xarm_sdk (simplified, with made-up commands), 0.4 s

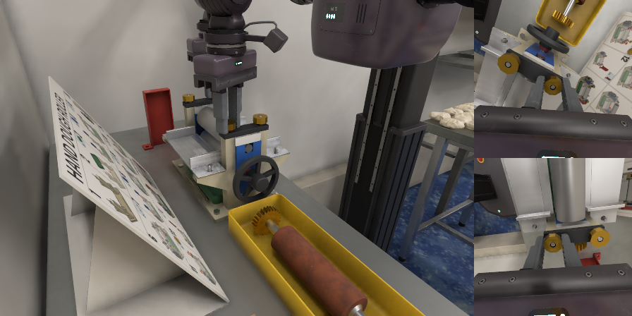R 404 -124 195, 0 0 -100, 100 -4 0, 26. L 471 77 194, 0 0 -100, 91 42 0, 26. Base. Camera 696 526 391, -42 -78 -47, -88 48 -1
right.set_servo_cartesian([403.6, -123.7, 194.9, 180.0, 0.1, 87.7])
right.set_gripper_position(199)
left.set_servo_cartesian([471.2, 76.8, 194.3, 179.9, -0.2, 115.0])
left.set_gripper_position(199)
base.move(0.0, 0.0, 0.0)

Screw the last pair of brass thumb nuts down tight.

right.set_servo_cartesian([404.0, -123.9, 195.1, 180.0, 0.0, 47.8])
right.set_gripper_position(284)
left.set_servo_cartesian([471.7, 75.6, 194.5, 180.0, -0.2, 75.0])
left.set_gripper_position(284)
base.move(0.0, -0.1, 0.0)
